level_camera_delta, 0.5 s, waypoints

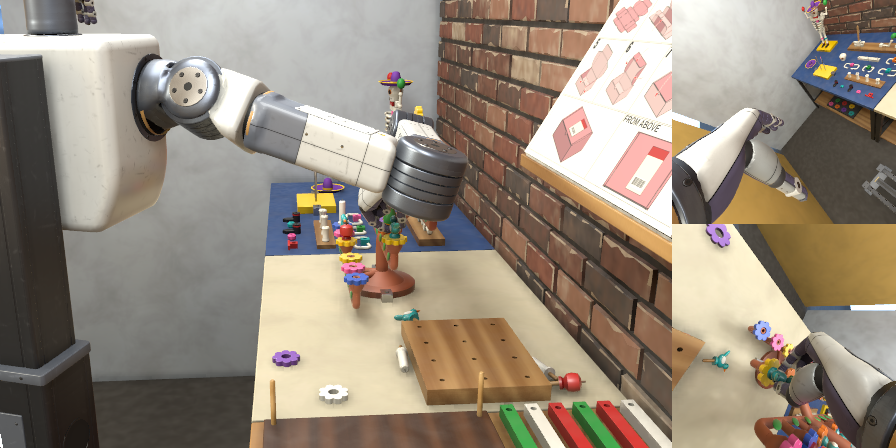R 107 403 1384, 39 81 44, -92 32 24, 5, tips 12 30 124, 16 57 124, 7 45 62, -10 43 56, -22 42 51. L -568 13 1679, 0 100 0, -27 0 -96, 96, tips 15 12 123, 21 -106 124, 4 -106 125, -13 -107 122, -28 -104 102. Base. Camera 601, 0 28 96, 100 1 0

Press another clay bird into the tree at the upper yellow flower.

R503498501498489501495t507539481i508467481m500500500r500500500l500500500 L503500503500500500500 B500500500
